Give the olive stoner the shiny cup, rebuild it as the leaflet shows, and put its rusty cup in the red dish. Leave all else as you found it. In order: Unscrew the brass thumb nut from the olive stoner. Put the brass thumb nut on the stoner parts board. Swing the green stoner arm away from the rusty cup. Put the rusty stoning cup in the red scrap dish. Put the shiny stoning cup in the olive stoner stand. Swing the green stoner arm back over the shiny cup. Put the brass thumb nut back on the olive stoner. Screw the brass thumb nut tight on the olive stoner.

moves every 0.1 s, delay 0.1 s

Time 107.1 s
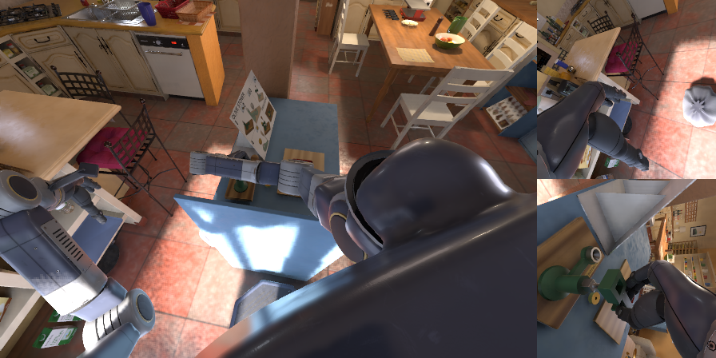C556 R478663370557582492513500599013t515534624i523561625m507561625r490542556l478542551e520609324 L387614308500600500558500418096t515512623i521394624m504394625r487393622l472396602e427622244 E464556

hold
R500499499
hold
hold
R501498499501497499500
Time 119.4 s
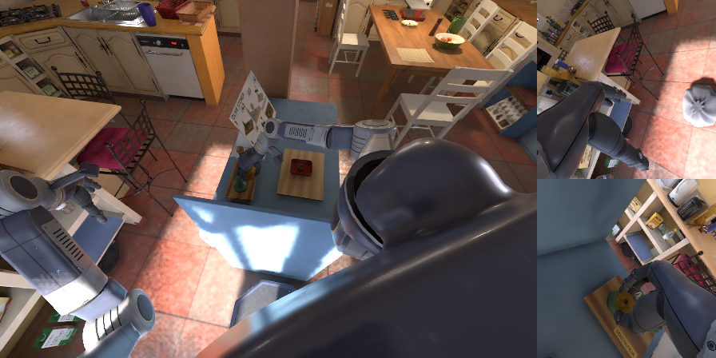C556 R480663365501600500406501465028t515525624i524568625m507569625r490542556l478542551e565586335 L387614309500600500558500418096t515512623i521394624m504394625r487393622l472396602e426622244 E464556

R469495513500484500500t502523493e448500513
R478501509500489501500e458501507
R487506504500493501500
hold
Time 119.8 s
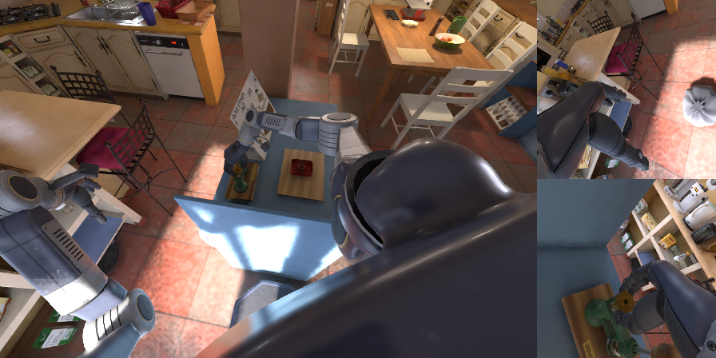C556 R468663370500600500416500446028t515525624i524568625m507569625r490542556l478542551e545585341 L387615308500600500558500418096t515512623i521394624m504394625r487393622l472396602e427622243 E464556

R500501499
hold
hold
hold
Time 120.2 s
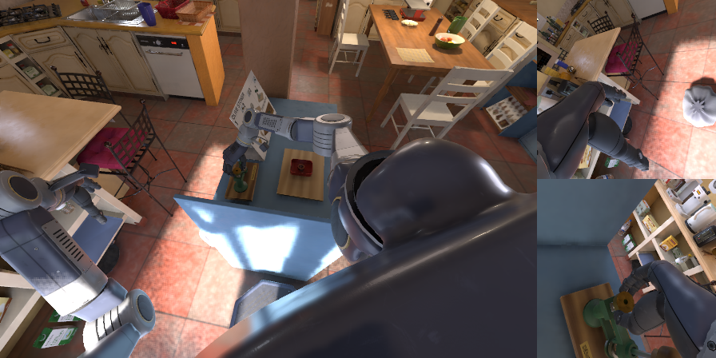C556 R467664371500600500417500444028t515525624i524568625m507569625r490542556l478542551e541586341 L387614308500600500558500418096t515512623i521394624m504394625r487393622l472396602e427622244 E464556

hold
R501501498
R502504498
R502505498
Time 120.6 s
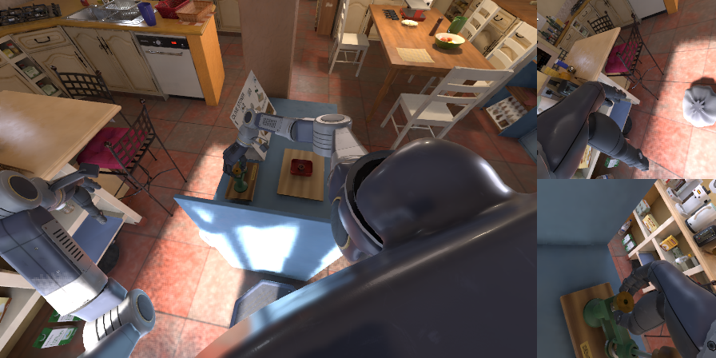C556 R467665371500600500417500445028t515525624i524568625m507569625r490542556l478542551e541586341 L387615308500600500558500418096t515512623i521394624m504394625r487393622l472396602e427622243 E464556

R500505498
R500506499
R500506499
hold
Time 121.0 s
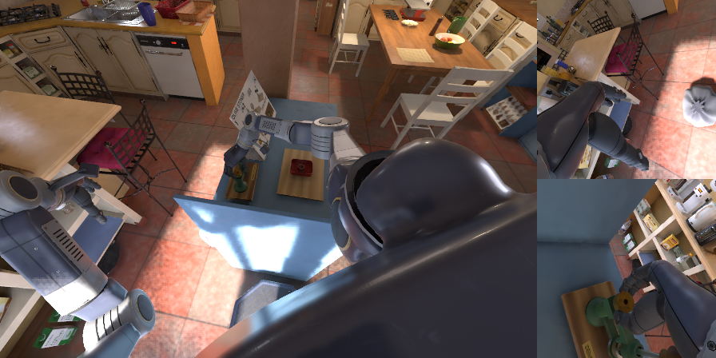C556 R468668371500600500417500445028t515525624i524568625m507569625r490542556l478542551e540588340 L387614308500600500558500418096t515512623i521394624m504394625r487393622l472396602e427622244 E464556

hold
hold
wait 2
Re497508497
Re497512495
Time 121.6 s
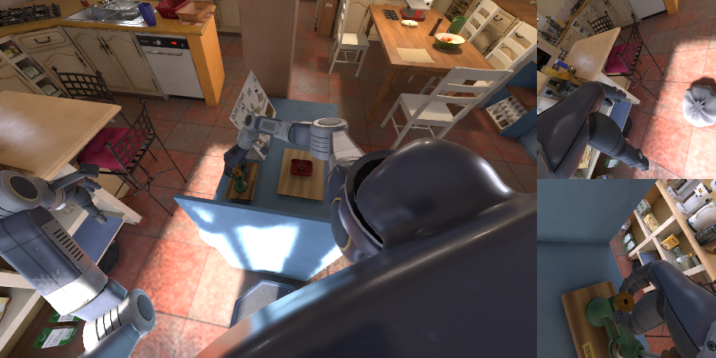C556 R467668371500600500417500445028t515525624i524568625m507568625r490542556l478542551e539588340 L387615308500600500558500418096t515512623i521394624m504394625r487393622l472396602e427622244 E464556

hold
hold
R500499499500504500500
R500499499500512500500
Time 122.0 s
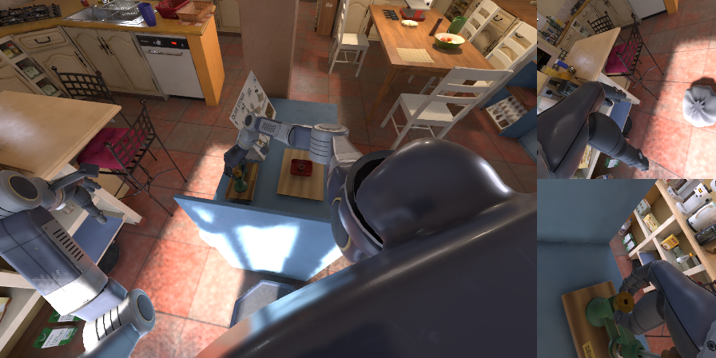C556 R467668371500600500417500445028t515525624i524568625m507568625r490542556l478542551e540591339 L387615308500600500558500418096t515512623i521394624m504394625r487393622l472396602e427622244 E464556

R500499500501527499500
R500499500501541499500e538502493
R500499500501541500500
R500499500500534501500
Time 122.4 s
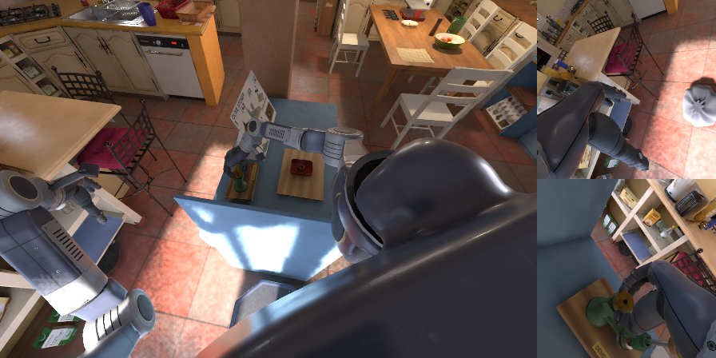C556 R467668371501600500402501479028t516525624i524568625m507568625r490542556l478542551e551593337 L387614308500600500558500418096t515512623i521394624m504394625r487393622l472396602e427622244 E464556

R500499500500530501500e514487502
R501499499500529500500e509485504
R501499499500528500500e507497499
R500500499500527500500e505515491
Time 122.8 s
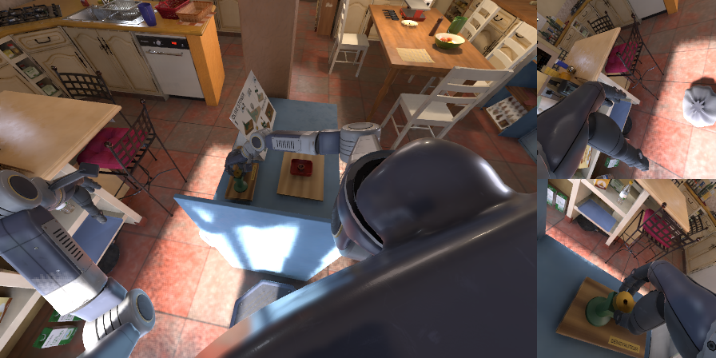C556 R467668371501600500404501527028t516525624i524568625m507568625r490542556l478542551e559588337 L387614309500600500558500418096t515512623i521394624m504394625r487393622l472396602e427622244 E464556

R500499499500528500500
R500499499500529500500
R500500499501535500500
R500499499501543499500
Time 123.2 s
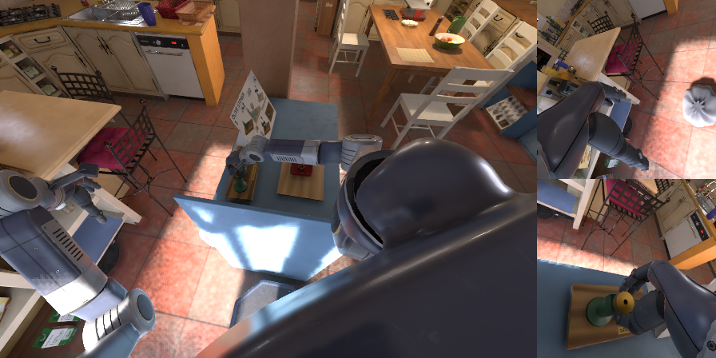C556 R467668371500600499423501563028t515525624i524567625m507568625r490542556l478542551e560596332 L387614308500600500558500418096t515512623i521394624m504394625r487393622l472396602e427622244 E464556

R500499500501549499500e469531485
R501499500501553500500
R501499500501555500500e451513498
R501499500500555499500
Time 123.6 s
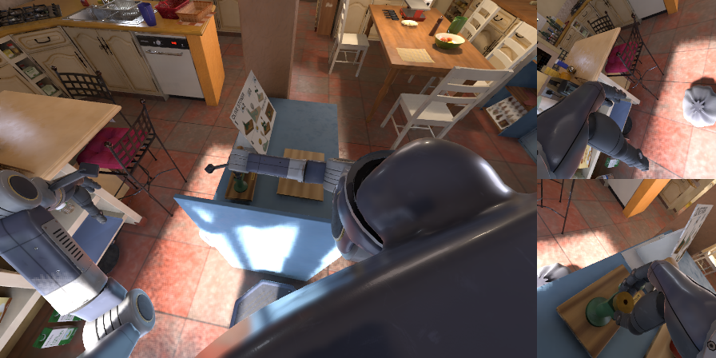C556 R467668371500600500482500598028t515525624i524567625m507568625r490542556l478542551e549610325 L387614308500600500558500418096t515512623i521394624m504394625r487393622l472396602e427622244 E464556

R501499500500555499500t502522493m499488496r500501500
R501499500501555499500e441491503
R501498498501543499500
R501498498500521500500
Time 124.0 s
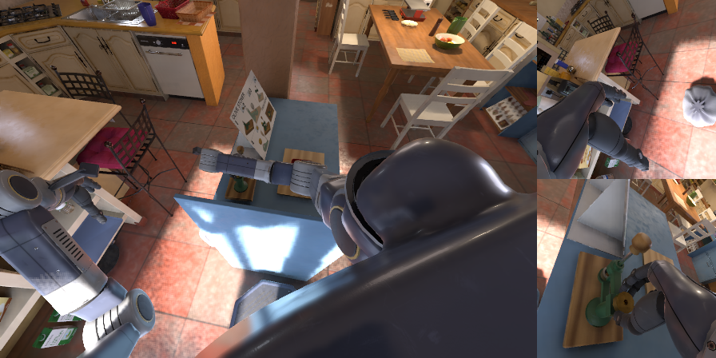C556 R467668371500600500561500579028t515524624i524567625m506568625r490543556l478542551e526610325 L387614308500600500558500418096t515512623i521394624m504394625r487393622l472396602e427622244 E464556

hold
hold
hold
R501499498500495500500t501511498i499495499m500494498
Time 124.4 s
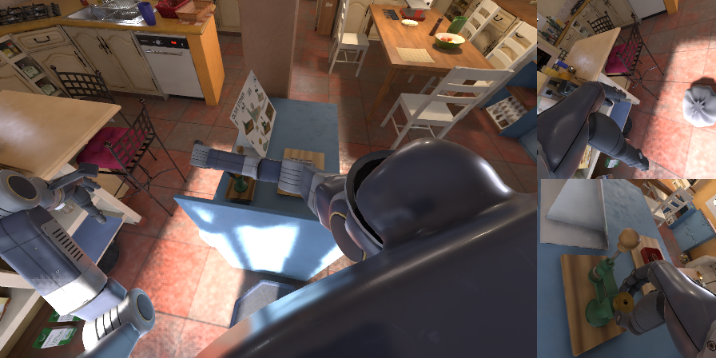C556 R467668371500600500575500567028t515525624i524567625m506568625r490543556l478542551e520608325 L387614308500600500558500418096t515512623i521394624m504394625r487393622l472396602e427621244 E464556

R501499498500487500500t499500500i500499500m500500501
R501499498500470500500t499499500i500501500m500502500
R501500499500453500500t499498500i500502500m500503500e545506500
R501500499500446500500t499497500i500503500m500504500
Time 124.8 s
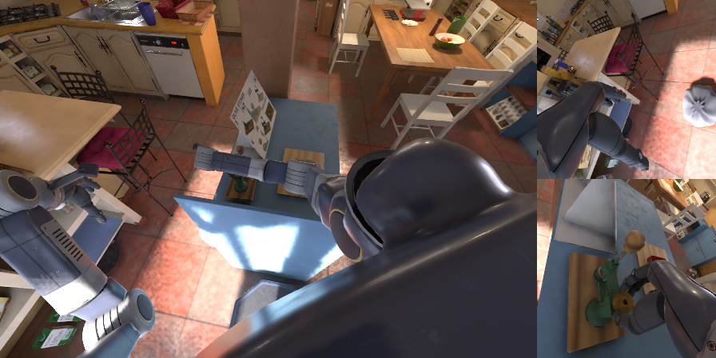C556 R468667371500600500557500582032t516523624i524569625m506570626r490543556l478542551e527610325 L388614308500600500558500418096t515512623i521394624m504394625r487393622l472396602e427621244 E464556

R501500498500445500500t500496500i500504500m500504500r500499502l500499501e553498499
R500500498500445500500t500497500r500500504l501497503
R500499499499446500500t500499500i500502500r500499504l500499504e544482506
R500499500499450501500i500501500r500497504l500499503
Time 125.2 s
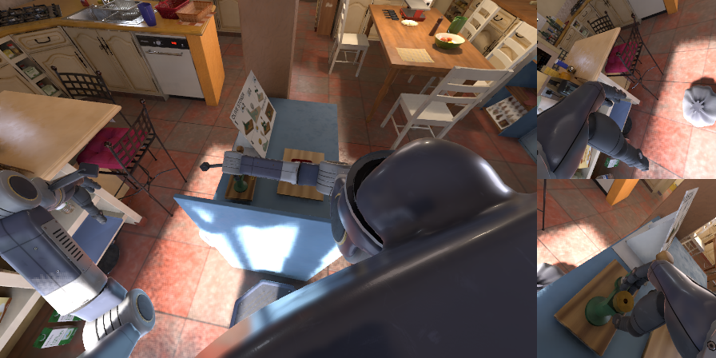C556 R467668371501600500479500598040t515519624i524573625m506574626r490542558l478540552e549610325 L387614308500600500558500418096t515512623i521394624m504394625r487393622l472396602e427622244 E464556

R501499500499454501500r500498504l501499505e524467518
R501499499500460501500r500499505
R501498500500467501500r500501503l501500504
R501498501500471501500r500500502
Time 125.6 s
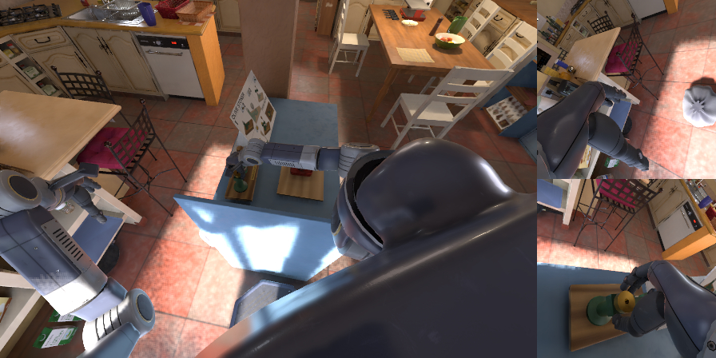C556 R467668370501600500421501561040t515519624i524574625m506574626r490540564l479539558e560597331 L387614308500600500558500418096t515512623i521394624m504394625r487393622l472396602e427622244 E464556

R500498501500472501500
R499498501500471500500
R499498500500469500500
R500499499499468500500
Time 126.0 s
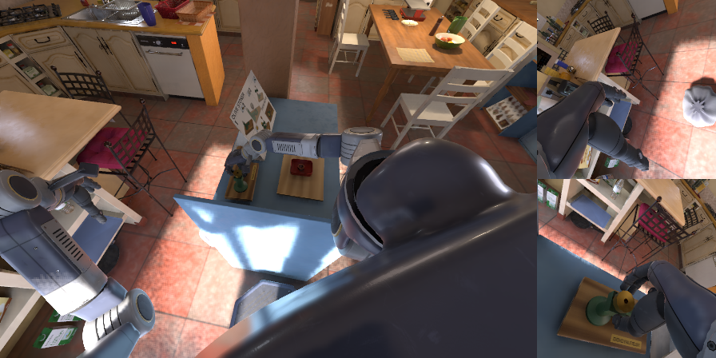C556 R467668371501600500402501522040t515519624i524574625m506574626r490540566l479539560e559591335 L387614308500600500558500418096t515512623i521394624m504394625r487393622l472396602e427622244 E464556

R500499498499465500500e474504505
R500499499500458500500
R499499499500455501500
R499498498500470501500
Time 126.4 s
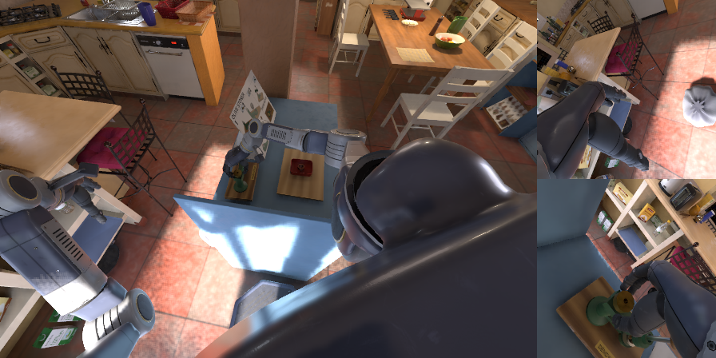C556 R467668371501600500405501468040t515519624i524574625m506574626r490540566l479539560e548593337 L387614308500600500558500418096t515512623i521394624m504394625r487393622l472396602e427621244 E464556

hold
R501499498501498500500
hold
hold
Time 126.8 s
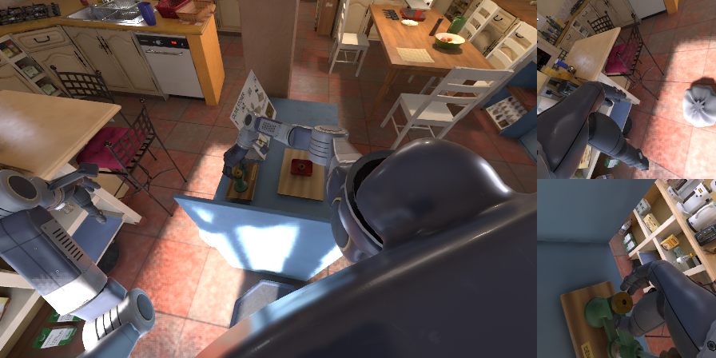C556 R467667371500600500417500444040t515519624i524574625m506574626r490540566l479539560e540592338 L387614308500600500558500418096t515512623i521394624m504394625r487393622l472396602e427621244 E464556

hold
hold
hold
hold
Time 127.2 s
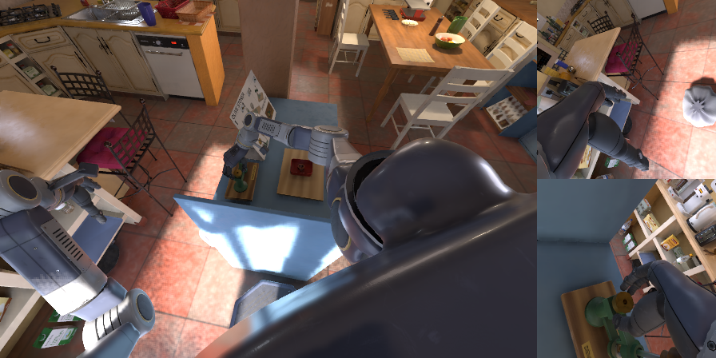C556 R467668371500600500417500444040t515519624i524574625m506574626r490540566l479539560e539592338 L387614308500600500558500418096t515512623i521394624m504394625r487393622l472396602e427621244 E464556

hold
R502500499t500504500i500496500m500495500
Rt500505500i500495500m500494500
Rt500505500i500495500m500494500
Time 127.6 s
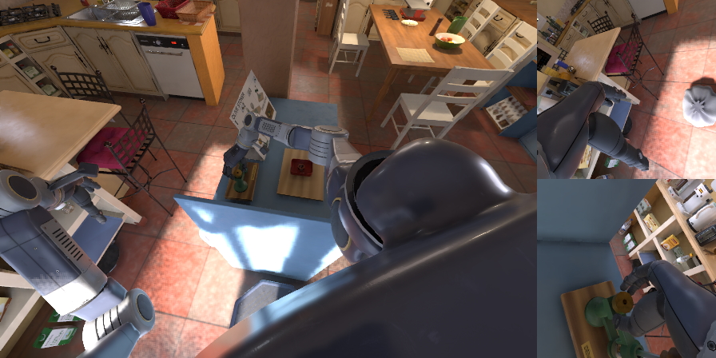C556 R467668371500600500417500444038t515520624i524573625m506573626r490540566l479539560e540593338 L387614308500600500558500418096t515512623i521394624m504394625r487393622l472396602e427621244 E464556

R500499498500501499500t500501500i500499500m500499500
R500499498500505499500t501511498i499494499m500494498r500500499l500500499
R501499499500512500500t502523493i499489497m500489495r500500497l500500497e511500499
R501500499500527500500t502527491i498487496m500487494l501500497
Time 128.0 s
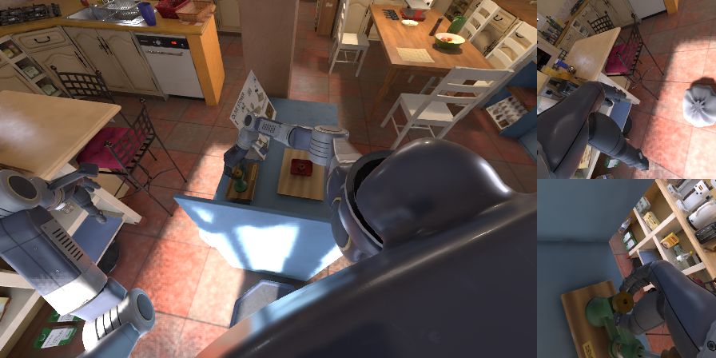C556 R467668371501600500415501447031t515524624i524570626m506569626r490540566l479539560e541593338 L387614308500600500558500418096t515512623i521394624m504394625r487393622l472396602e427621244 E464556

R501499499500540500500t503522493i499490497m500490496r500500497e538503492
R501498498501541500500t503519495m499491497r500500497l501501497
R501499498501535501500t503518495i499491498m499491497
R500499499500530501500t503516496m499491497r500500497l500500498e515489501
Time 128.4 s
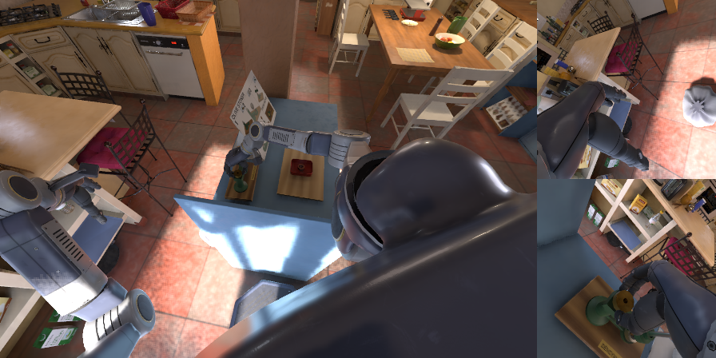C556 R467668371501600500400501494028t514526624i524569625m506568625r490540562l479539556e554593335 L387614308500600500558500418096t515512623i521394624m504394625r487393622l472396602e427622244 E464556

R500499498500529500500t503514496i498492498m500492497r500501497l500500498e508489503
R500499498500529500500l500500498e506502497
R500499498500529500500t502513497m500493498r500501498l500501498e504519488
R500499498500529500500t502515496m500492498r500501498
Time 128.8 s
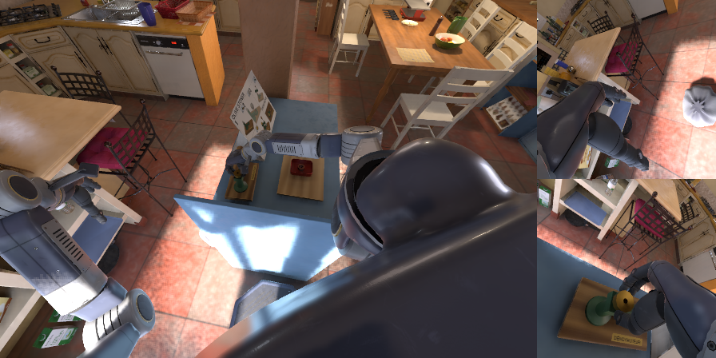C556 R468668371500600500407500538029t515525624i524569625m506568625r490541558l479540553e560591335 L387614308500600500558500418096t515512623i521394624m504394625r487393622l472396602e427622244 E464556

R500499498500531500500t503518495i499491498m500491497l500501499
R500499498500538500500r500501499l500501499
R500499499500546499500r499501499
R499499499501551499500t503517496e464528488
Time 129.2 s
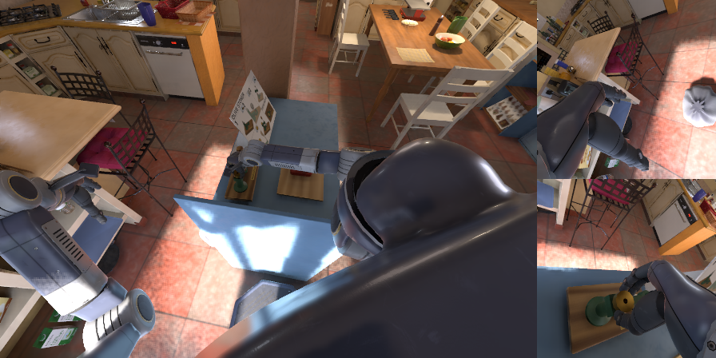C556 R467668371500600499435500576029t515525624i524569625m506568625r490542556l478541551e559603327 L387614308500600500558500418096t515512623i521394624m504394625r487393622l472396602e427622243 E464556

R499498499501554499500
R500498499501556499500e448509500
R500499499500556499500t503517495i499493498m500493497r500501500
R500498499500556499500t503516496m500494498e441494504
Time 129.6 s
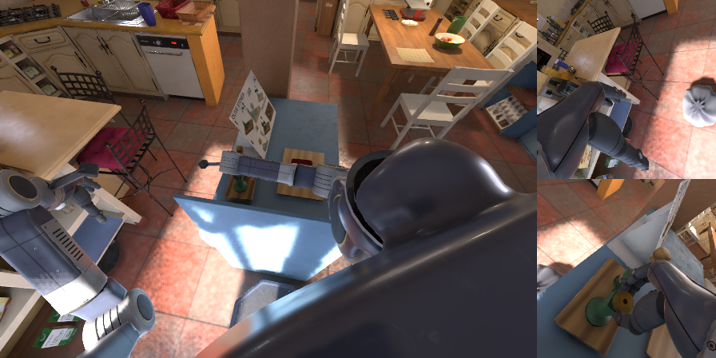C556 R467668371500600500509500600029t514524624i524568625m506568625r489542556l478542551e542612324 L387614308500600500558500418096t515512623i521394624m504394625r487393622l472396602e427621244 E464556

R501498499500555499500t504515496
R500498499500538499500t504516496
R500498498500515499500t505517496
hold
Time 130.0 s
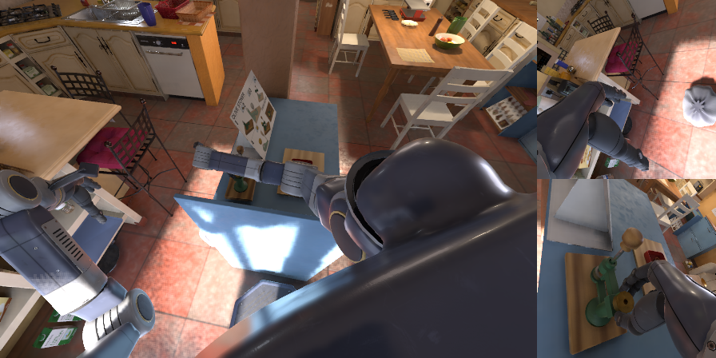C556 R467668371500600500573500569029t514524624i523568625m506568625r490543556l478542551e521610324 L387614308500600500558500418096t515512623i521394624m504394625r487393622l472396602e427622244 E464556

Rm499492497
R501498499t504514497i499493499m499493498
R501498499500497500500t501506499i500497499m500497499
R501498499500491500500t499500500i500501500m501501500
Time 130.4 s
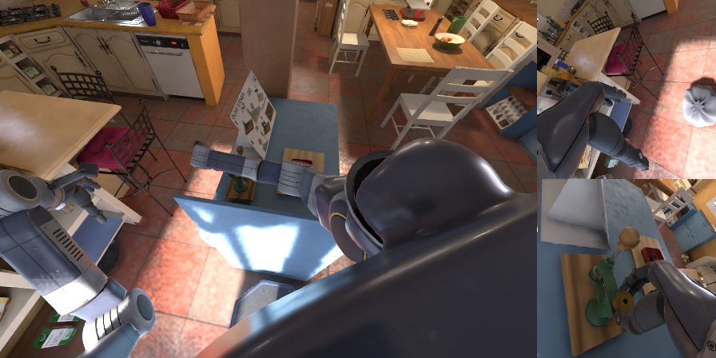C556 R467668371500600500574500567029t515525624i523569625m506568625r490543556l478542551e520610324 L387614308500600500558500418096t515512623i521394624m504394625r487393622l472396602e427622244 E464556

R501499499499474499500t499498500i500502500m501502500e524503502
R501500499499456499500t500497500i500503500m500503500
R502500498499447500500t500497500i500503500m500503500e552506498
R502500498499445500500
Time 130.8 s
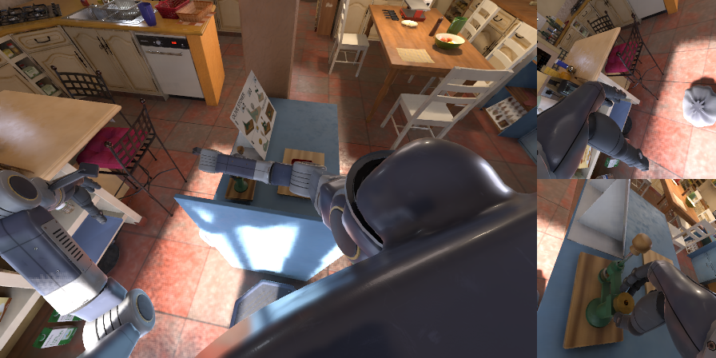C556 R467668371500600500544500590034t514522624i524571625m506571625r490543556l478542551e531612324 L387615308500600500558500418096t515512623i521394624m504394625r487393622l472396602e427622244 E464556

R502500498500445500500m500502500e550495499
R501500498500445500500t500499500i500501500m500502500r500500503l500499501
R501500498499449500500t501499500r500498506l501498505e536478510
R501500499499454500500i500501500r500499504l500499504
